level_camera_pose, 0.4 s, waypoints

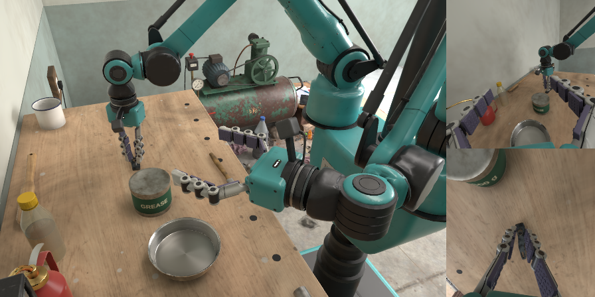R -243 572 753, 0 100 0, -97 0 22, 19. L -37 328 438, -85 7 53, 53 -5 85, 116. Camera 619, 0 59 81, 100 -1 0
R439643438500600500403500522019 L491582360415507553553495585116

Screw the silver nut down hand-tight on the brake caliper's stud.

R439643438500600500429500430019 L491582359415507553553495585116
